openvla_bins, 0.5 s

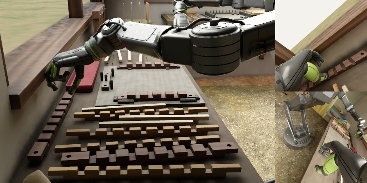R 223 -232 1413, 0 93 36, 5 36 -93, 43, tips 15 18 124, 24 75 125, 7 76 125, -10 40 66, -21 39 59. L -213 -12 834, -31 89 34, 95 28 13, 33, tips 15 -20 125, 24 -73 125, 6 -64 124, -10 -40 66, -21 -39 60. Base. Camera 378, -1 -93 -36

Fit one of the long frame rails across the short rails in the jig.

127 129 129 128 128 128 114 128 128 128 128 128 128 128 128 128 128 128 128 128 128 128 128 128 128 128 128 128 116 128 128 128 128 126 129 127 146 129 128 128 128 128 128 128 128 128 128
